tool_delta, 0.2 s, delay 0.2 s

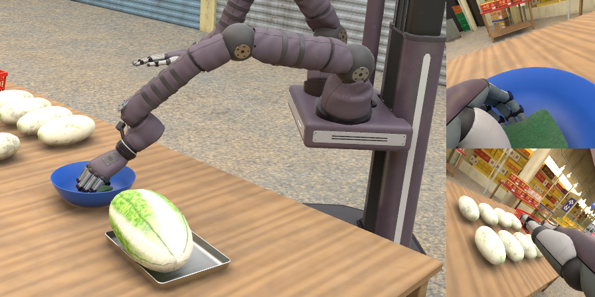R -171 581 2196, -37 93 0, -93 -37 7, 32, tips 61 118 83, 27 159 110, 4 170 117, -18 161 111, -40 133 100. L -334 779 1710, -30 92 24, 73 6 68, 43, tips 16 -11 140, 21 -68 141, 4 -69 141, -13 -68 136, -28 -65 120. Camera 803, 2 35 94, 100 -5 0

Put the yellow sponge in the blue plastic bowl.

R500500500t500500500i501500501m501499501r500500500l500502497 L501502496500500500550t499525500i500471500m500473500r500470500l501470502
